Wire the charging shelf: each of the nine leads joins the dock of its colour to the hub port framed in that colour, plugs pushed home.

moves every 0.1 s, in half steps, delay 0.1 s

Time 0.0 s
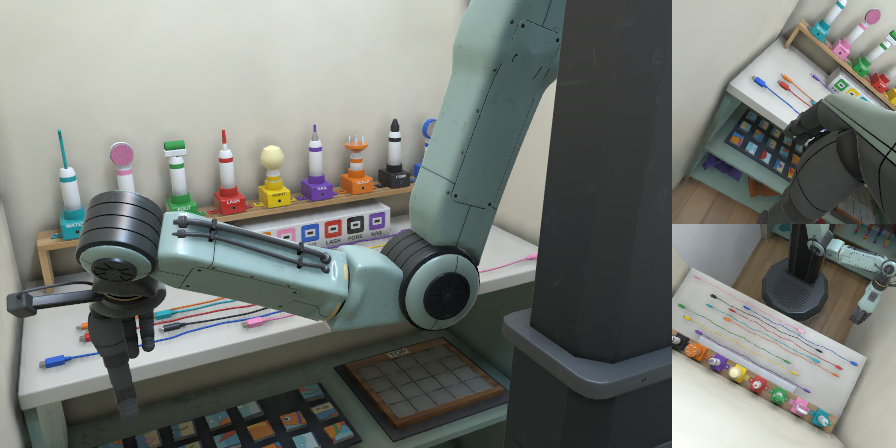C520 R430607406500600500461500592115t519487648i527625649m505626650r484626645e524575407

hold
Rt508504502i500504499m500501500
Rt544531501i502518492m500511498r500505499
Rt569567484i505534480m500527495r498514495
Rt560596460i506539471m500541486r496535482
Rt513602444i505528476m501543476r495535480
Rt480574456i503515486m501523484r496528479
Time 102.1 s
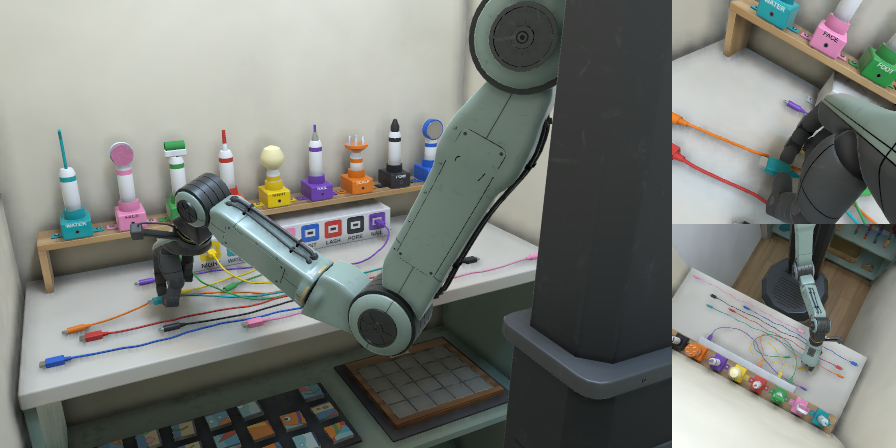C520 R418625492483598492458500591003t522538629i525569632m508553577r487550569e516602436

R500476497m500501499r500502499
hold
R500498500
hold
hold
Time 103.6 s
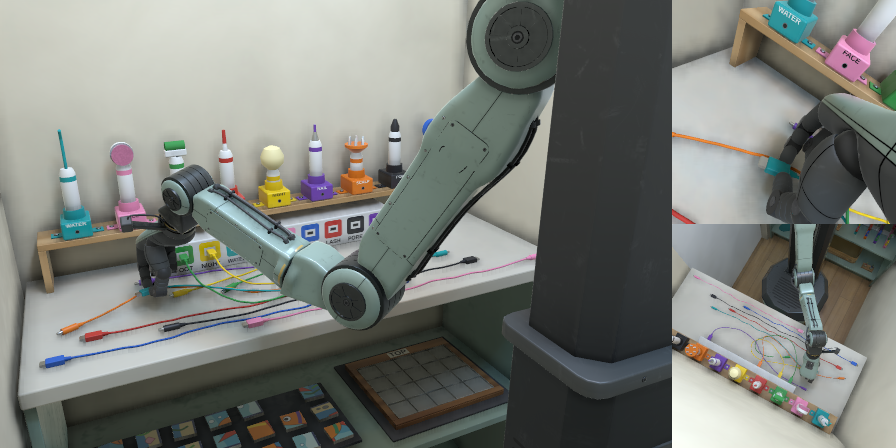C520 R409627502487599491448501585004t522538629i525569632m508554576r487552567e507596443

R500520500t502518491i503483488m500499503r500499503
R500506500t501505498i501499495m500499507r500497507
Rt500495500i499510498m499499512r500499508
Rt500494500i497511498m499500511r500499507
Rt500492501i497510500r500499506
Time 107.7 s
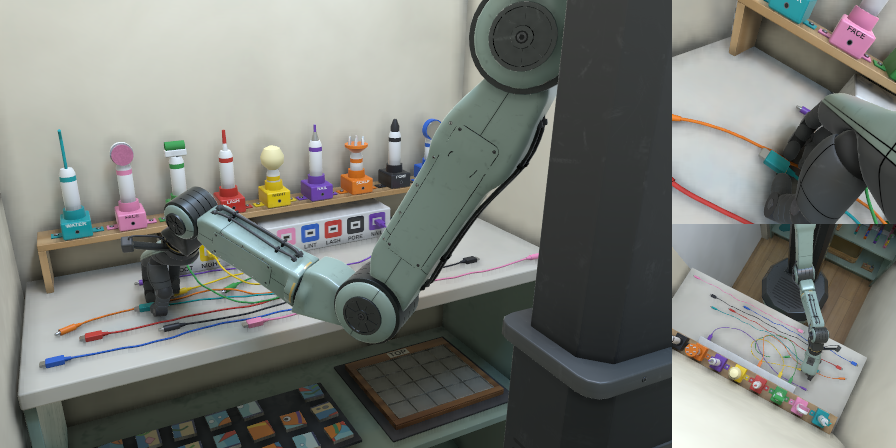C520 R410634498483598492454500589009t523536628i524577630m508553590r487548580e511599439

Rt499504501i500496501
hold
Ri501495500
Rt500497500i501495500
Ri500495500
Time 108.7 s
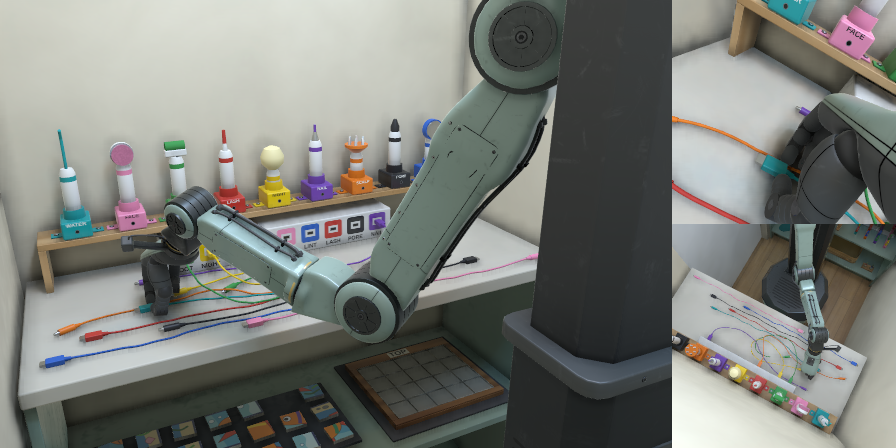C520 R410633498483598492454499589006t522536628i524569631m508553590r487548580e511599439

Rt501505499i501495497
Rt502515494i503486491m500500497r500500497
Rt503524488i505478485m500500496r500500496
Rt503526487i503476483
R500498500m500500496r500500496
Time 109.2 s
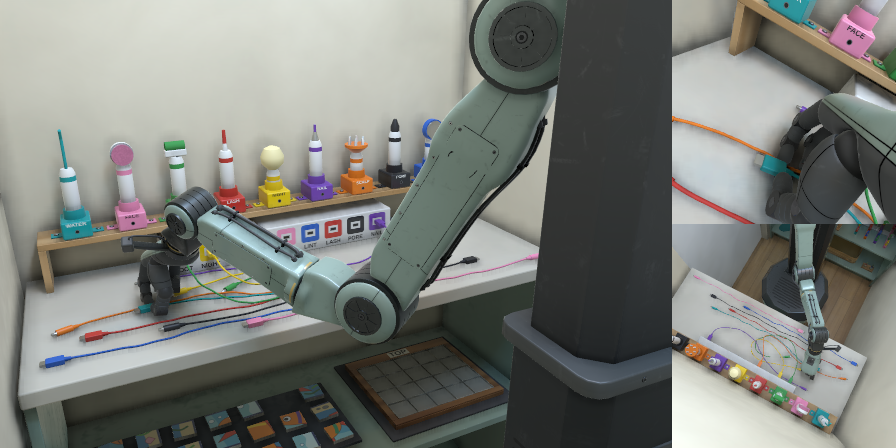C520 R410634498483598492454500589003t522538628i528568631m508553587r487548577e511599439

R500490500m500500496
R500482500i505476484m500500496r500500497
R500474500t504521490i504479487m500500496r500501497
R502462499t503517493i503482490m500500496r500501497
R502454496t503513494i503485492r500501497
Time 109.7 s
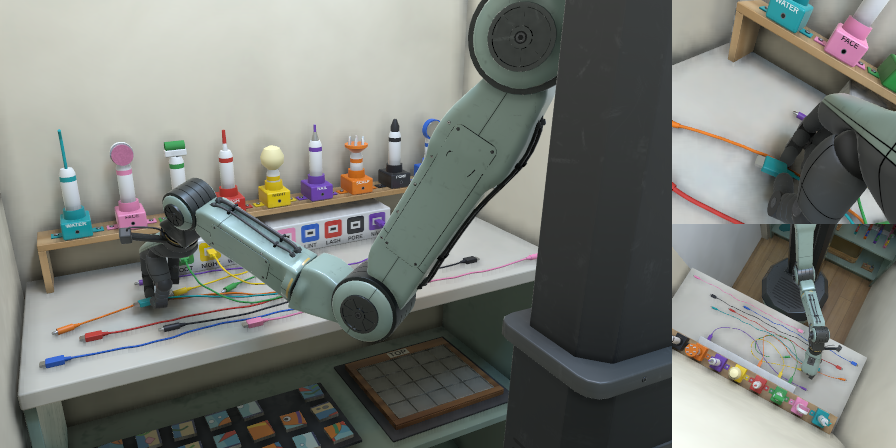C520 R410630498483598492454500589003t521538629i524568632m508553581r487549572e511599439

R501452494t503514494m500500497r500501497
R501458494m500501497r500501497
R500474497
R502492499r500502499
hold
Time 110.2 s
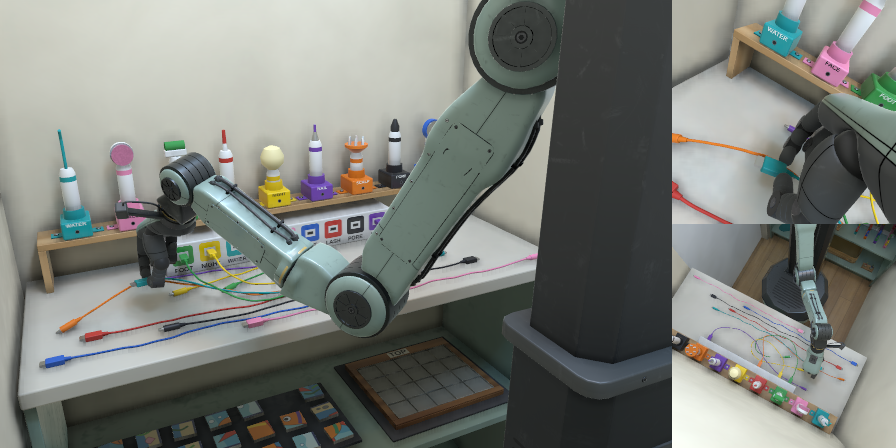C520 R411619497483598492454500589004t521538629i526568632m508554576r487551567e508597440

hold
hold
R507494510500508500500
R515490519502520499500
R522484526503530500500
R527480532504538502500t503515494i502484491
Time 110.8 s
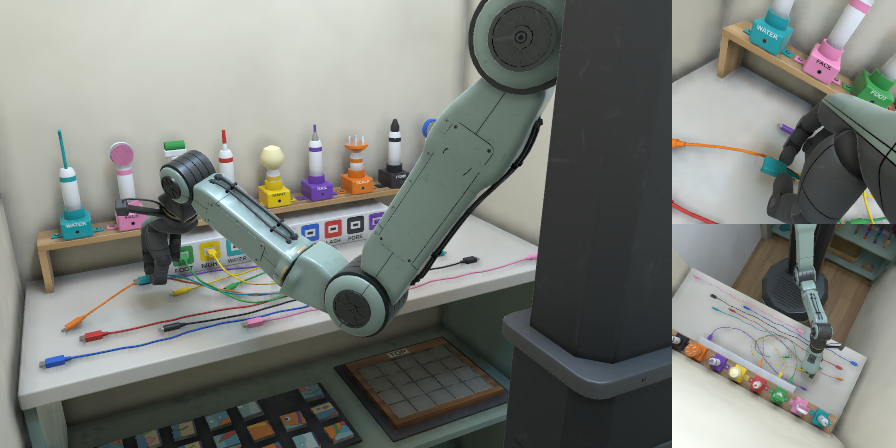C520 R412618499483598493461500592004t521538629i526568632m508554576r487552567e508597440

R535478539504544505500t503518492i502482489
R537478542504548505500t504521490i504480487
R540480542504552505500t504523488i504478485
R540484542504552505500t505525487i505475483
R540490540501550504500t505528485i506474481
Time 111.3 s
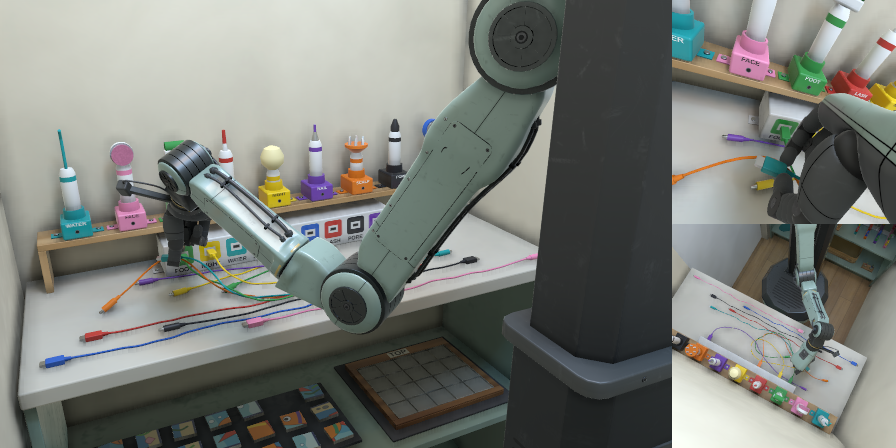C520 R420613509478598503498496600004t521538629i524568632m508554576r487552567e506596441

R540492540501552504500
R540494542504552505500i506473480
R540494542504550505500t505528484
R540498540504550502500
R539502538503552500500
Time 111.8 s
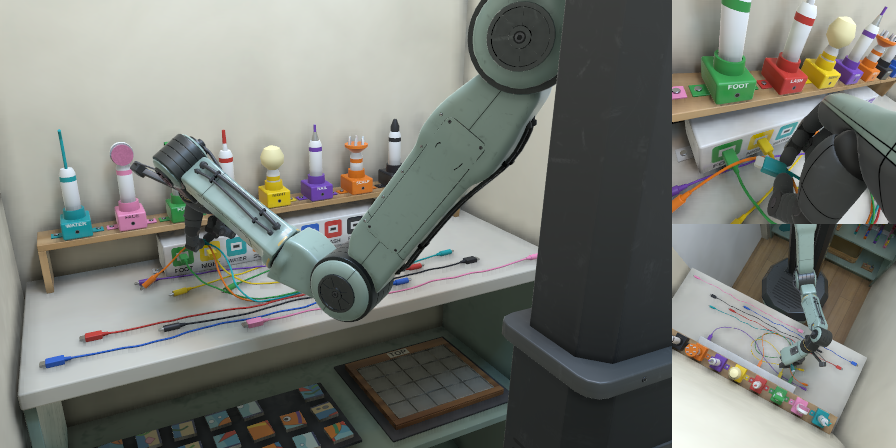C520 R432610521477596516546496589003t521538629i525568632m508554576r487552567e503593445

R539516531499552498500
R539528525495550496500
R541538517491546495500
R539544511490542493500
R528542516490534493500
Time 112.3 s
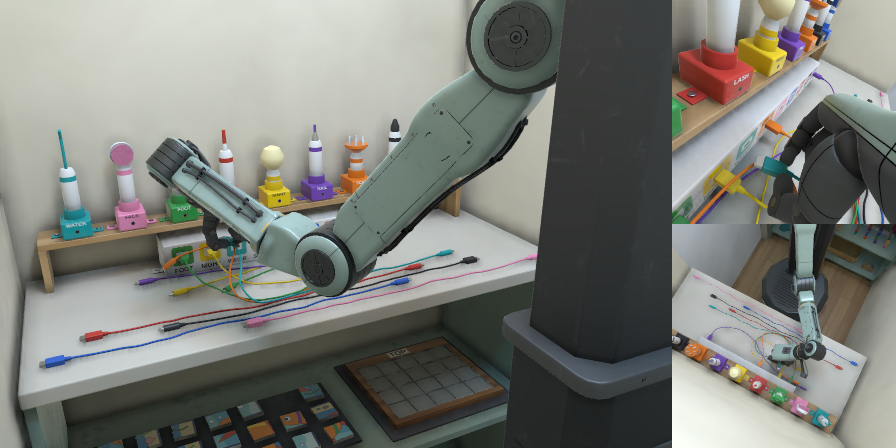C520 R445616530489597523585497553003t521538629i525568632m508554576r487552567e497587452

R517532525492524493500
R502516529492516496500
R491504527493510498500
R492498516
R498498504497500500500
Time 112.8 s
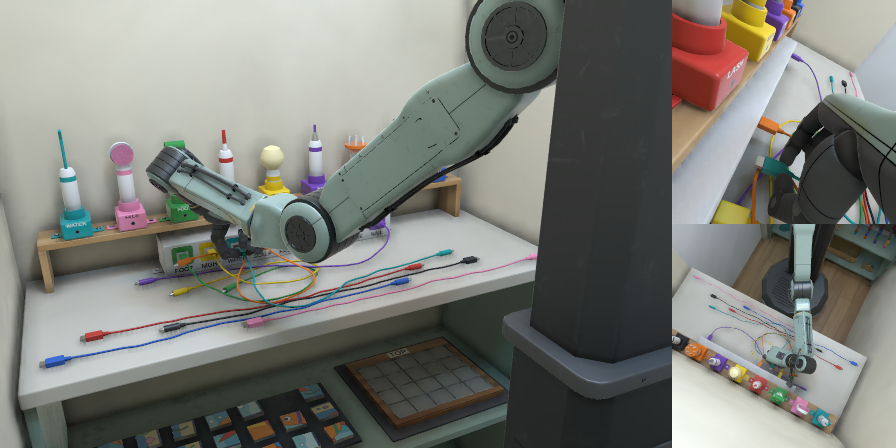C520 R448623536499599517594495533003t520538629i525568633m508554576r487552567e490577462

Rt505526485i506474481
Rt504523488i504478485m500501499r499500499
Rt504518491i504481488m500501498r499501498
R500500503t503515494i503485491
R498502507502500503500r501500500
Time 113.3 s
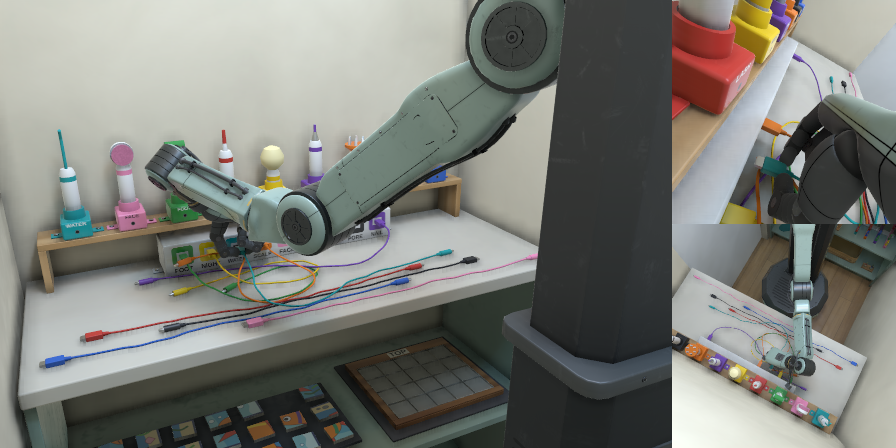C520 R448623537499599516594495533004t520538629i525568633m508555575r486552566e490576463

R496500511505500504500m500500501r500499501
R496500511
R496500508
R499500506
R501500504
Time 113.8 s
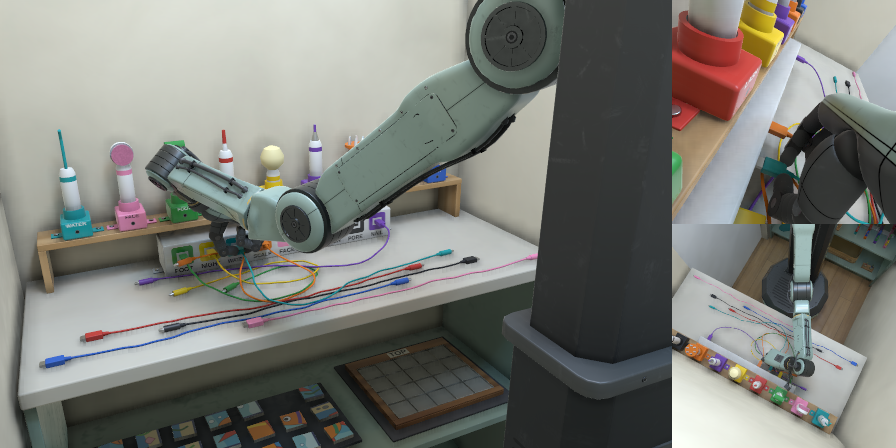C520 R447623539498598518594496533004t520538629i524568633m508555575r486552567e489575463

R498498504m500499501
R494498502t504516493i504483490
R494498505t504519491i504481488
R496498508t504521489i505478485
Rt505524487i506476483
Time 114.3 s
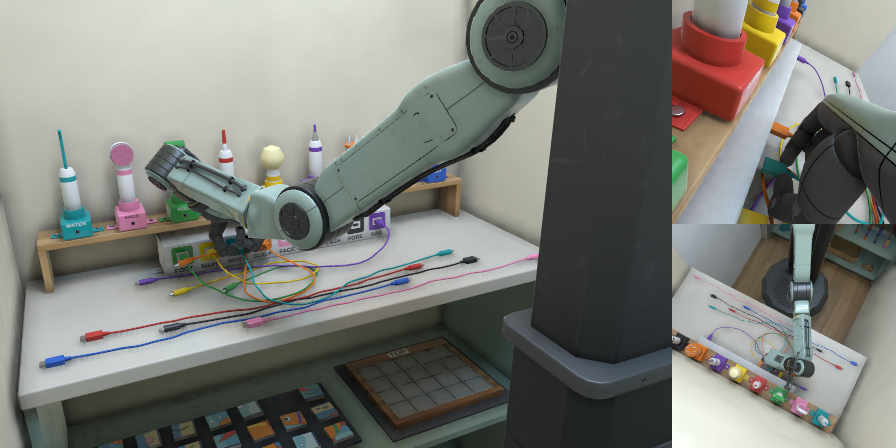C520 R447623539498598518594496533004t520538629i524568633m508554576r486552567e489574464

R495500506t505526486i506474481
R495500506t506528484i507472479
hold
hold
hold
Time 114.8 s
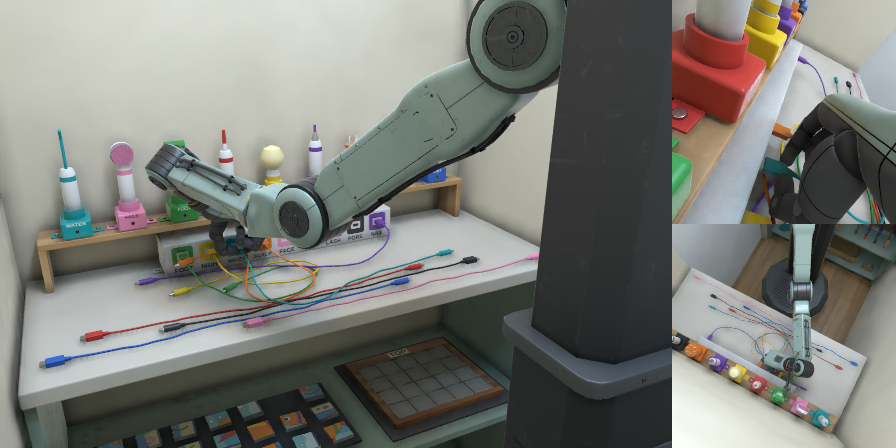C520 R447623540498598518594496533003t520539629i524568633m508554576r486552567e489573464

hold
hold
hold
hold
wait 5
R493500508504506502500
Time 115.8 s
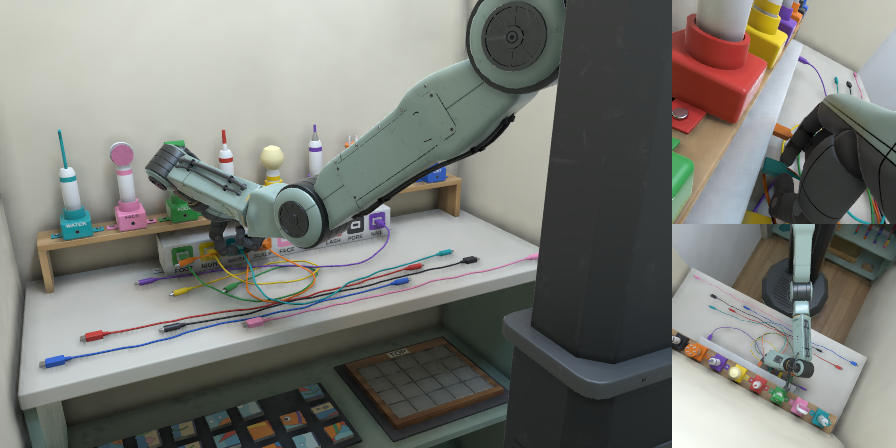C520 R447623540498598518594496533003t520539629i524568633m508554576r486552567e489573464

R490500510507510502500
R489498511507508502500
R487498515505506504500
R487498520i507471478
R489498521
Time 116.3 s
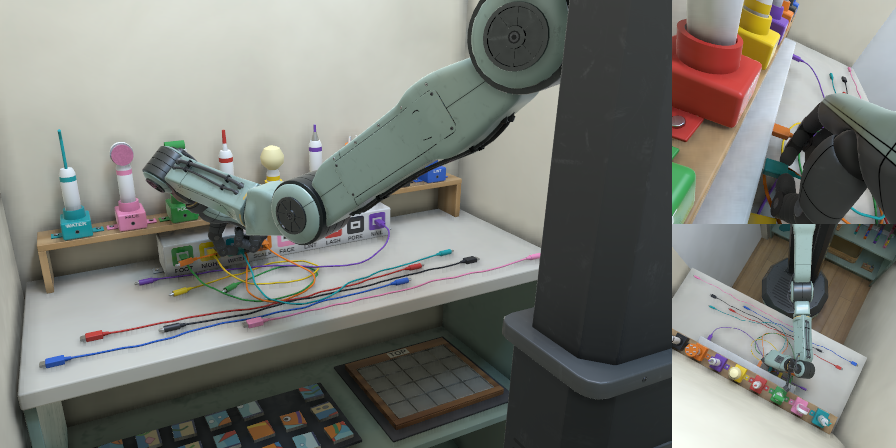C520 R446623541498598522596496528003t518539629i524569634m508554576r486552567e488572465

R490500520
R489500516t509527484
hold
hold
hold
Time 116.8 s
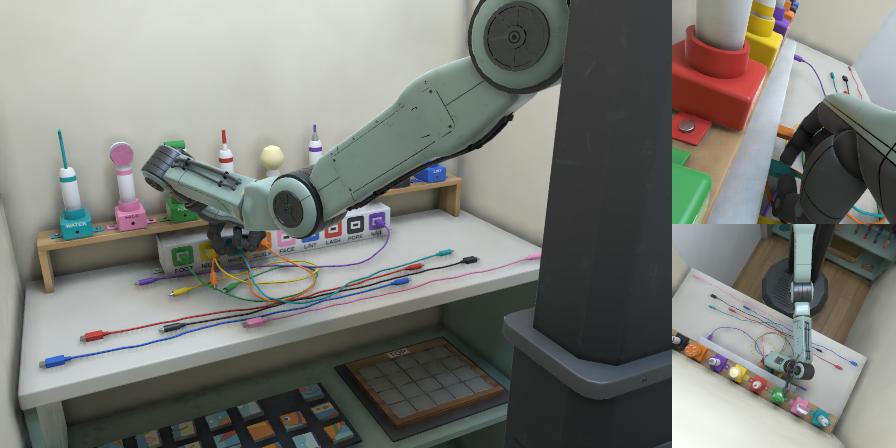C520 R445623542498597523596496527002t517540629i524569634m508554576r486552567e487570466

hold
R495498509t509527485i507472480
R497498502t508522489i505477484m500500503r501499503
R498500501t506510496i502492493m500500507r501497507
Rt505498499i500506496m500497510r500498507
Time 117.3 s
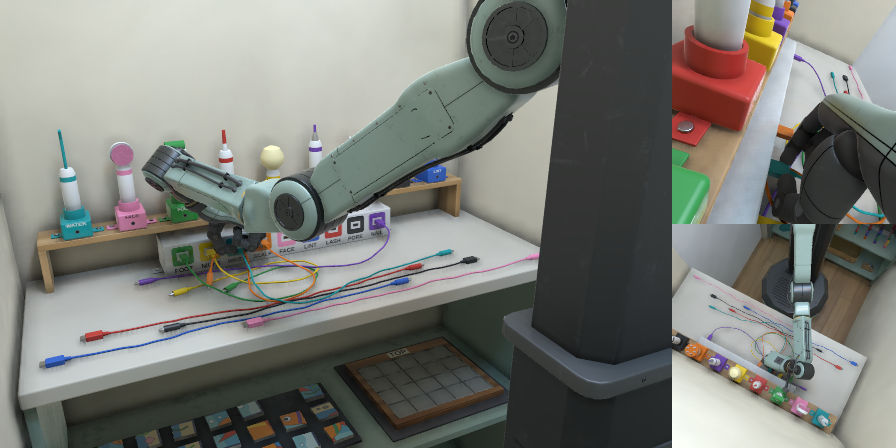C520 R445623542497597523596496527002t517540629i524569634m508554576r486551567e487571465

Rt505496500i499509497m500498509r500497508
Rt505495500i499508497m500499505r500499507
Rt504496501i499505500m500500503
R500500500t503497500i500501500m500501502
R502498493i500499501m500501502
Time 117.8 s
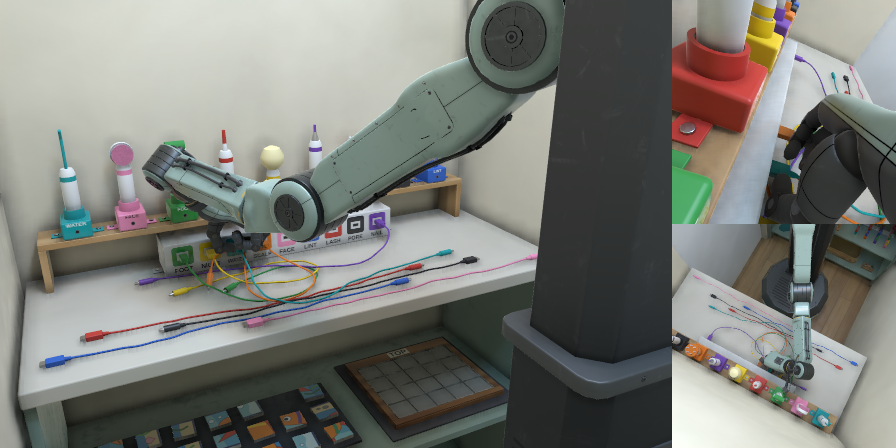C520 R445623542497597523596497527010t523536628i523578630m508551588r487548579e487571465

R505496486t500498500
R508494481
R511494479t498500501
R511496479t498502500
R510496480
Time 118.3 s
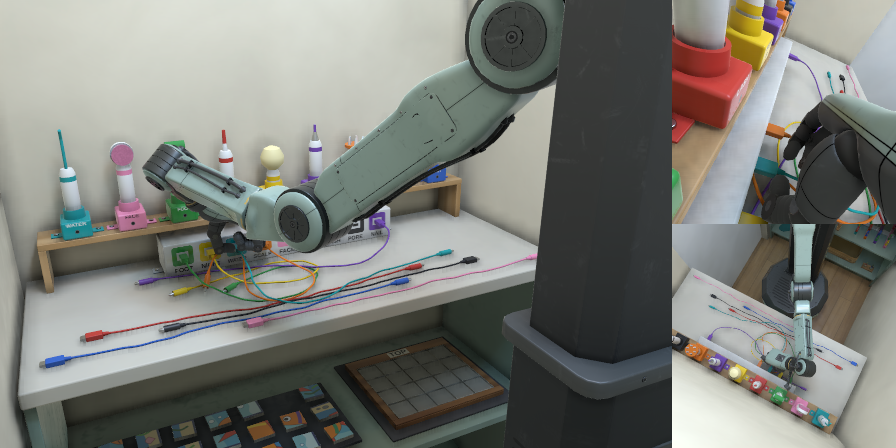C520 R447622538497597523596497527012t524534629i523578631m508552590r487548580e489575463

R506500488
hold
R500500500
hold
R500496500502500499500
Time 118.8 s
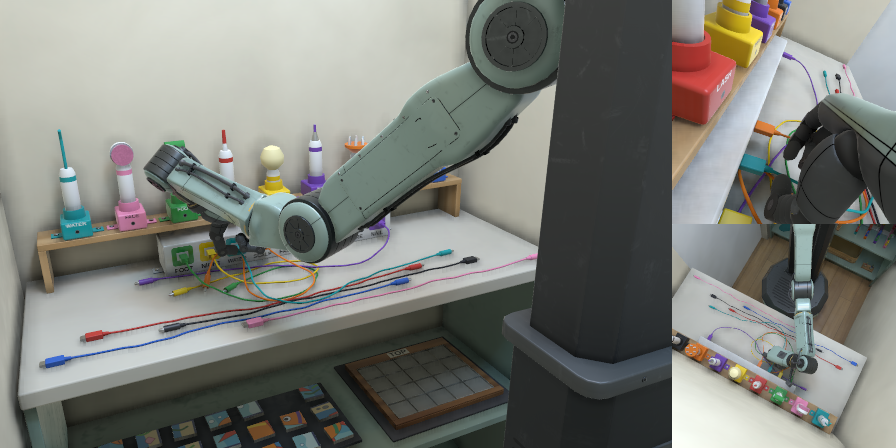C520 R448621536497597523596497527010t522535629i523577631m508552590r487548580e491578461

R502484496508494501500
R508470494512488506500
R529464511504486509500
R552466535497488512500
R572474551493488513500
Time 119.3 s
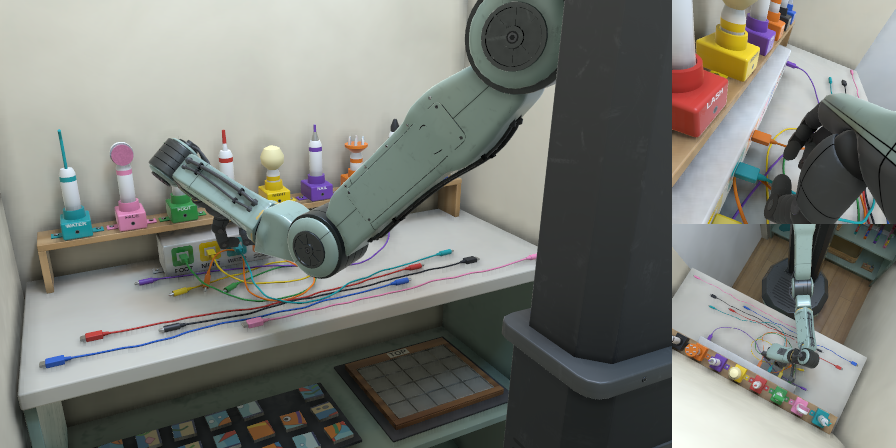C520 R450616536492596527594499534010t522535629i523577631m508552590r487548580e496583458

R584480554490484513500
R594482547491482512500
R598482536491484512500
R599482527489484509500
R601482523488482507500
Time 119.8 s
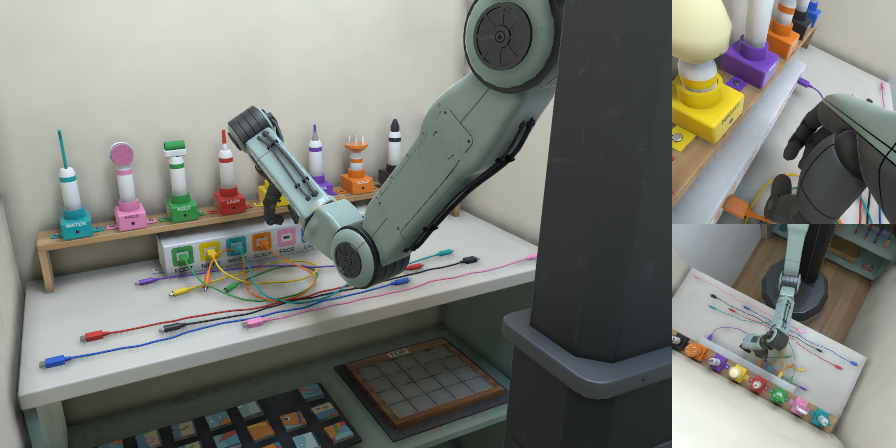C520 R471610548478596518588512546010t522535629i523577631m508552590r487548580e512590463

R602486518489482506500
R603488512492480506500
R603488506495478506500
R604488501496476505500
R604492498498476504500
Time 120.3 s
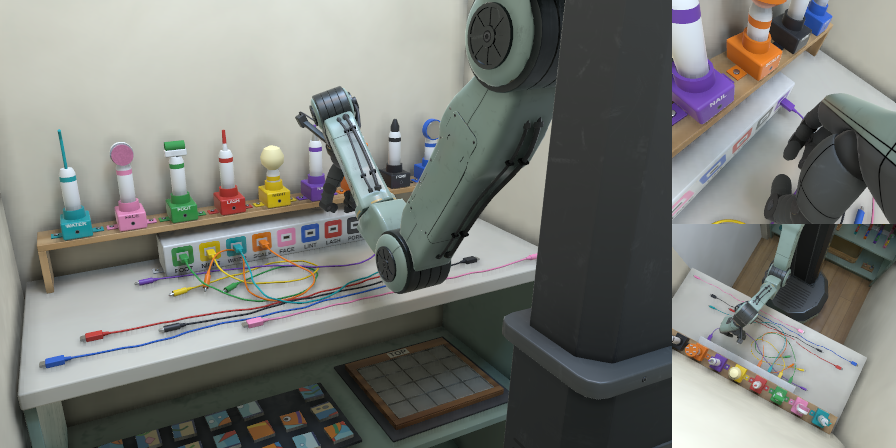C520 R502605552468595502575524561010t522535629i523577631m508552590r487548580e529595466

R603494496498476504500
R601494493498476501500
R601494488500476500500
R599494482506474498500
R600494479510474497500
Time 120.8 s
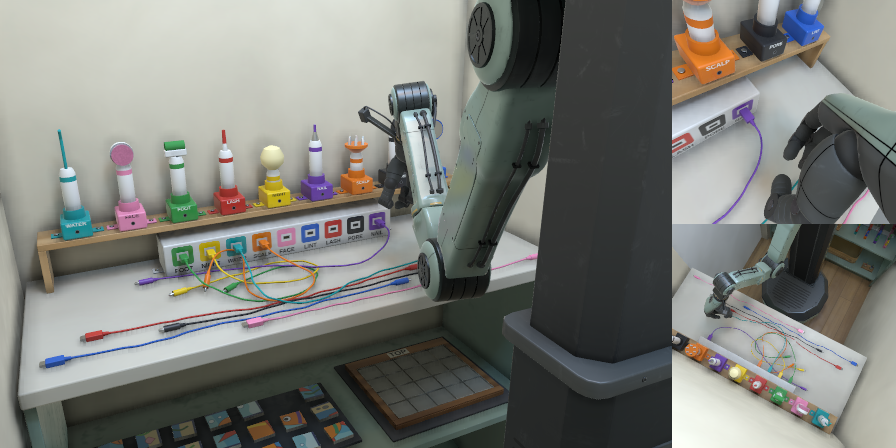C520 R530603550465593493558527577010t522535629i523577631m508552590r487548580e545599464

R597492476514476495500
R598492473517476492500
R595492470519478488500
R594494465519480485500
R592494462518480481500
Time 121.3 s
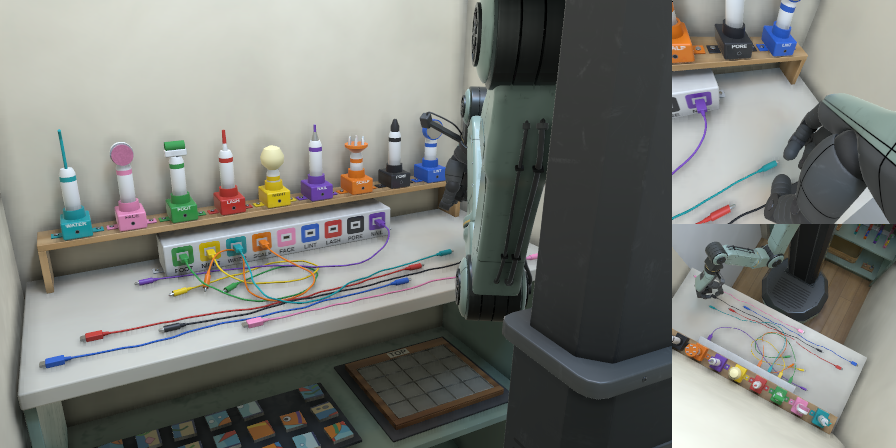C520 R558601543472596499539512591010t522535629i523577631m508552590r487548580e557603453

R591492461519482478500
R591490461519486478500
R585492460517488477500
R573492464515490476500
R561494468511492479500
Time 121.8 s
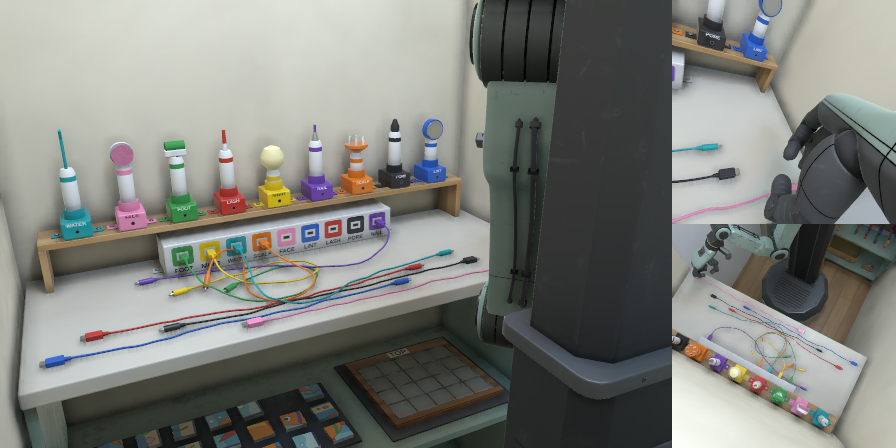C520 R584599533491599514523489597010t522535629i523577631m508552590r487548580e562607440

R545496476508494484500
R532498483506498488500
R517498492502500493500
hold
R500500500
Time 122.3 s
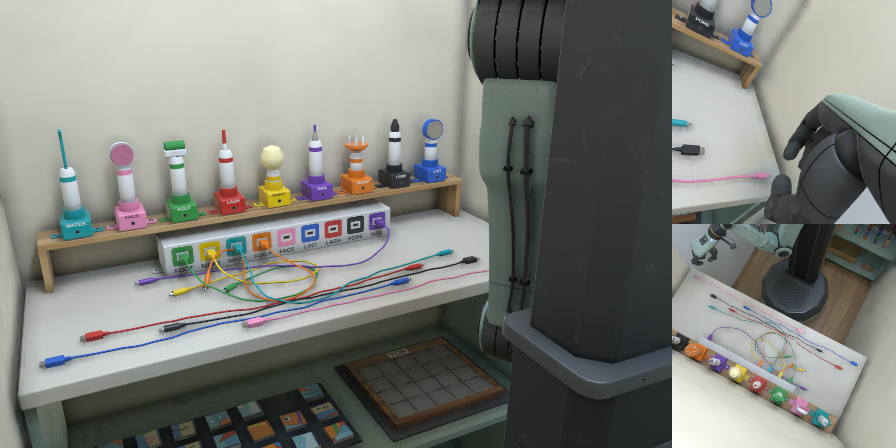C520 R596598527503598521516479596010t522535629i523577631m508552590r487548580e562608433

hold
hold
R500492500e500492500
R500480500e500480500
R500468500e499468498
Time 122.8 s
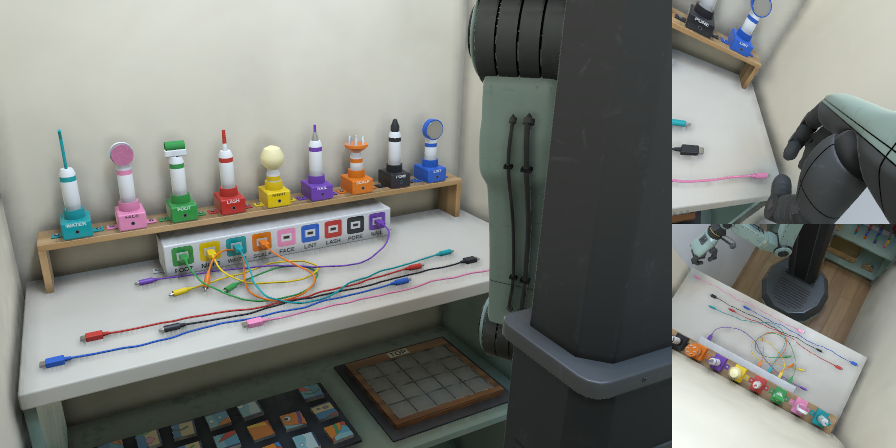C520 R597596527504598521516479596010t522535629i523577631m508552590r487548580e562608434

R500458500e501460502
R500448500e505456506
R500450500e504456505
R500456500e500458500
R500458500e500458500
